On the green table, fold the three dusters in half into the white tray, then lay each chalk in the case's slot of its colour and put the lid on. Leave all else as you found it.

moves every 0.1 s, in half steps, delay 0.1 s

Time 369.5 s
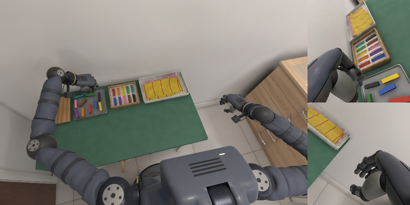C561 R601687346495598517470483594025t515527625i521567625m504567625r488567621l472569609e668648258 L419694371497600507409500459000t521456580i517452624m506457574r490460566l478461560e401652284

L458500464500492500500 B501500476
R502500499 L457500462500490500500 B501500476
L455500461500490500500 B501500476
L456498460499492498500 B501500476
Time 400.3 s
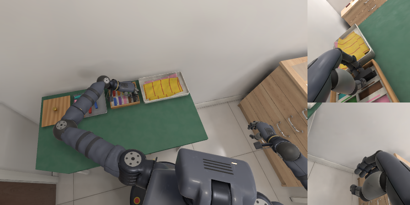C561 R637702317501598517505483598025t515527625i521567625m504567625r488567621l472569609e670663212 L473722381522597505404522481010t515464624i523439625m506440625r490458556l478459551e410668305

hold
L498498501
hold
Lt499490497r499499500
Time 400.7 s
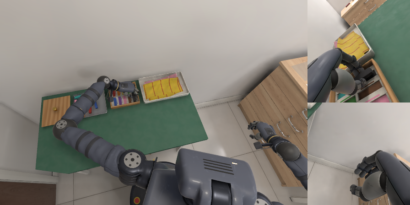C561 R637702317501598517505483598025t515527625i521567625m504567625r488567621l472569609e670663212 L473722381522597505404522481010t515464624i523439625m506440625r490458556l478459551e410667305

hold
hold
L501500497500502500500
L501502497
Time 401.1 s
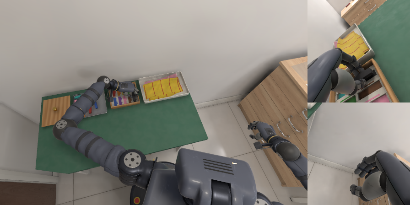C561 R637702317501598517505483598025t515527625i521567625m504567625r488567621l472569609e670663212 L473722381522597505404522481010t514465624i523440625m506440625r490457556l478459551e410667305

hold
L500502500
L500504500
L500504500
